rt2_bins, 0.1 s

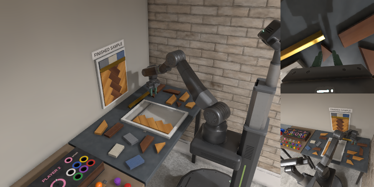R 659 -281 27, 0 -1 -100, -42 -91 1, 34. Base. Camera -152 1126 946, 49 -72 -49, -84 -54 -5

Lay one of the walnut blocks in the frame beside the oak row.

0 129 128 137 128 128 128 187 128 128 128
